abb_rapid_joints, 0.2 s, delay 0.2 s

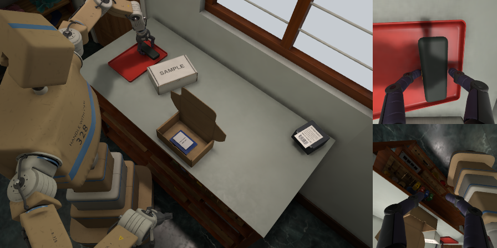R joints 106 62 -121 123 -52 0 -34, 343 -285 147, 14 31 -94, -99 0 -15, 45, tips 0 -31 146, 0 31 146. L joints 80 80 -123 61 -40 12 -57, 264 712 28, 13 12 -98, 72 67 18, 56, tips 0 37 146, 0 -36 147. Torso joints 577. Base. Camera 414 -541 1227, 4 52 -85, 100 -4 2
T_ROB_R: MoveAbsJ [106.4,62.4,-121.2,122.6,-52.0,0.1,-34.1], vmax, fine, tool0;
T_ROB_R: g_MoveTo 45.0;
T_ROB_R: Set_thumb [0.0,-31.0,146.0];
T_ROB_R: Set_index [0.0,30.5,146.4];
T_ROB_L: MoveAbsJ [79.7,80.3,-123.0,61.1,-40.3,12.4,-56.9], vmax, fine, tool0;
T_ROB_L: g_MoveTo 56.1;
T_ROB_L: Set_thumb [0.0,36.7,146.1];
T_ROB_L: Set_index [0.0,-36.0,146.7];
Set_torso [576.7];
Set_base [0.0,0.0,0.0];

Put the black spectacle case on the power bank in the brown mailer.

T_ROB_R: g_MoveTo 45.2;
T_ROB_R: Set_thumb [0.0,-31.2,145.7];
T_ROB_R: Set_index [0.0,30.6,146.3];
T_ROB_L: g_MoveTo 36.3;
T_ROB_L: Set_thumb [0.0,22.4,143.2];
T_ROB_L: Set_index [0.0,-14.9,141.8];
Set_base [-0.1,0.2,0.0];
